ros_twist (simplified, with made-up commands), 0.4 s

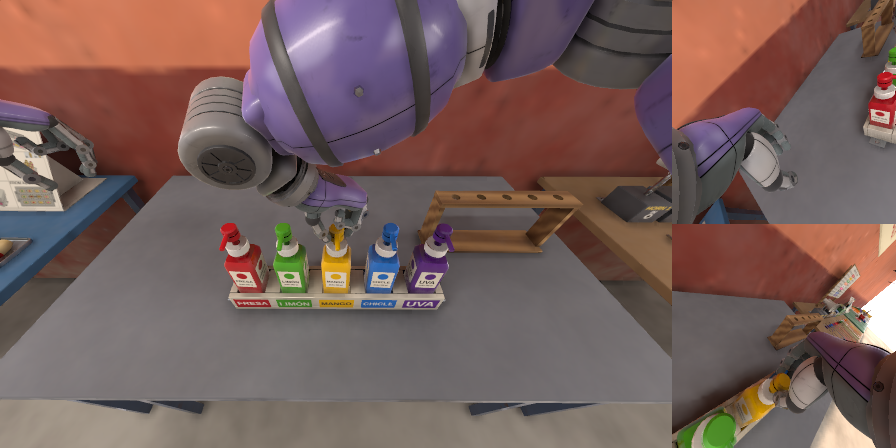R 432 0 216, 2 -3 -100, 49 -87 4, 22, tips 14 29 124, 24 67 126, 6 65 125, -10 43 56. L 491 440 288, 0 0 -100, -86 50 0, 34, tips 15 -22 124, 23 -71 126, 6 -72 126, -10 -40 66. Base. Head 0 45. Camera 176 0 490, 71 0 -71, 0 -100 0

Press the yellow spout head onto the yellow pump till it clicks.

right_twist: {linear: {x: 0.000, y: 0.000, z: 0.020}, angular: {x: 0.01, y: 0.01, z: 0.02}}
right_gripper: {position: 0.030}
right_thumb: {thumb_x: 0.001, thumb_y: -0.011, thumb_z: 0.001}
right_index: {index_x: 0.000, index_y: 0.007, index_z: 0.000}
right_middle: {middle_x: 0.000, middle_y: 0.010, middle_z: 0.000}
right_ring: {ring_x: 0.000, ring_y: -0.001, ring_z: 0.008}
left_twist: {linear: {x: 0.000, y: 0.000, z: 0.000}, angular: {x: 0.00, y: 0.00, z: 0.00}}
left_gripper: {position: 0.034}
left_thumb: {thumb_x: 0.000, thumb_y: 0.000, thumb_z: 0.000}
left_index: {index_x: 0.000, index_y: 0.000, index_z: 0.000}
left_middle: {middle_x: 0.000, middle_y: 0.000, middle_z: 0.000}
left_ring: {ring_x: 0.000, ring_y: 0.000, ring_z: 0.000}
cmd_vel: {linear: {x: 0.000, y: 0.000}, angular: {z: 0.000}}
head: {pan: 0.00, tilt: 0.00}
